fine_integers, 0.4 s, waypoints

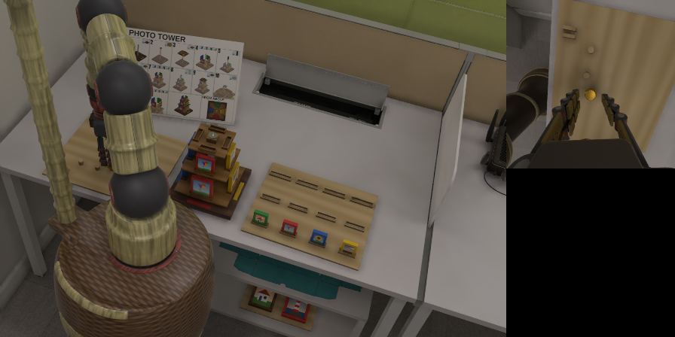R 336 427 76, 0 -1 -100, 88 48 -1, 47. Base. Camera -556 -586 1454, 60 33 -73, 56 -82 9
33570,42701,7602,16012,26992,-122,4716,0,0,0

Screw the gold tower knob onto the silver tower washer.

33617,42737,4104,17139,26288,-151,4717,2,-1,0
